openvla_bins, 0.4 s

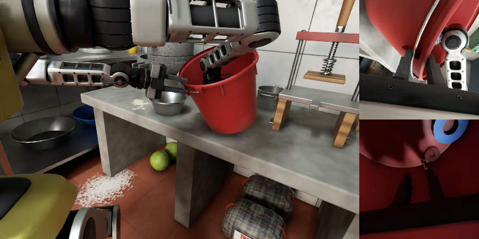R 143 -10 815, 16 90 40, 60 24 -76, 27. L 11 -118 711, 94 10 31, 22 -90 -38, 26. Camera 395, 3 -91 -42

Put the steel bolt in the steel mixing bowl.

133 136 125 126 113 118 51 128 128 128 128 128 128 57
